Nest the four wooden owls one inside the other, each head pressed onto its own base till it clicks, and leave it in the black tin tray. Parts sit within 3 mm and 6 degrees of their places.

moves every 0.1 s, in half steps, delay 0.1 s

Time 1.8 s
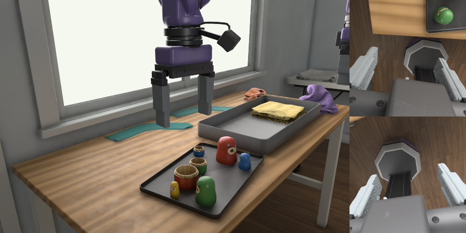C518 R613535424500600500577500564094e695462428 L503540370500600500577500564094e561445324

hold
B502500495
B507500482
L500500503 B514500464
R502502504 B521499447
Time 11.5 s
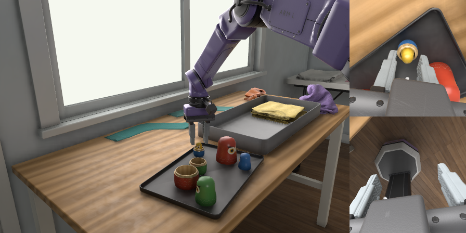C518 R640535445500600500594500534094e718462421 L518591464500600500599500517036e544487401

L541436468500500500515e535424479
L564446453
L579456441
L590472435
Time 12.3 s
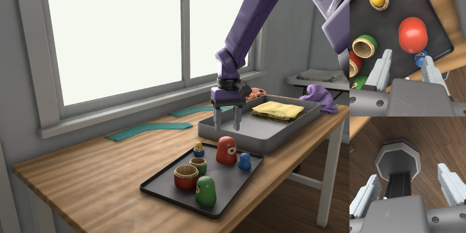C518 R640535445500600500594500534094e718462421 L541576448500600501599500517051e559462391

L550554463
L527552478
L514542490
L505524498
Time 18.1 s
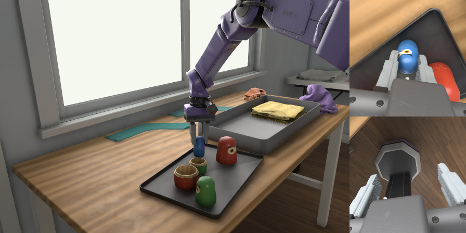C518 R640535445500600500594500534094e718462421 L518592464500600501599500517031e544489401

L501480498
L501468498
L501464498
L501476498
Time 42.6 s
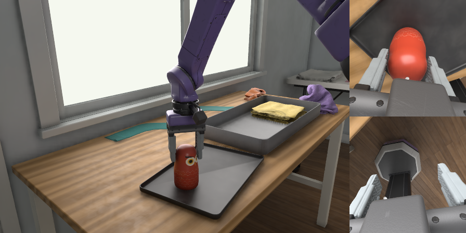C518 R640535445500600500594500534094e718462421 L505584418500600500599500517075e535461380

hold
L500494500
L500482500
L500462500
L501438498
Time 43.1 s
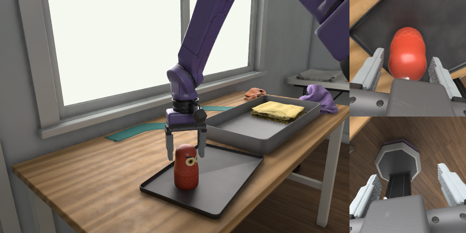C518 R640535445500600500594500534094e718462421 L505582418500600500599500517075e535460379

L501416498
L500398500
L500394500
L501402498
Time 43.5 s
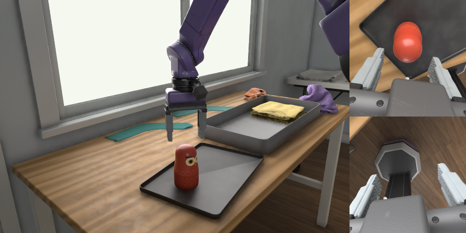C518 R640535445500600500594500534094e718462421 L505567418500600501599500517075e540452373

L501420498
L500442500
L499466502
L500484500
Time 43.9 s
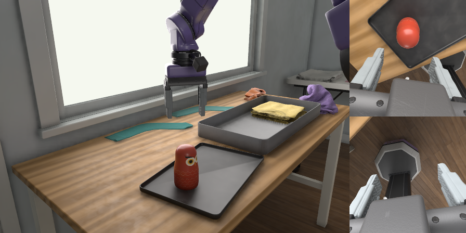C518 R640535445500600500594500534094e718462421 L505553418500600501599500517075e545446365

hold
hold
hold
hold
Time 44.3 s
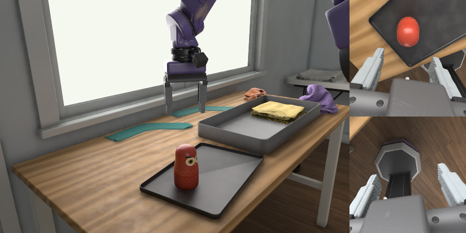C518 R640535445500600500594500534094e718462421 L505552418500600500599500517075e545445365

hold
hold
hold
hold
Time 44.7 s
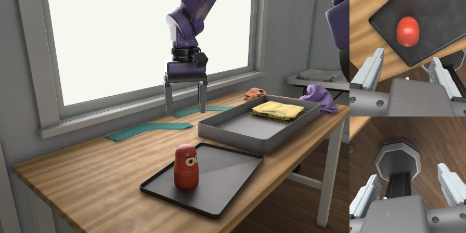C518 R640535445500600500594500534094e718462421 L505552418500600500599500517075e545445365

hold
hold
hold
hold
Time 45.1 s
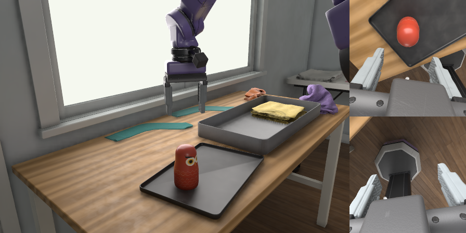C518 R640535445500600500594500534094e718462421 L505552418500600500599500517075e545445365

done
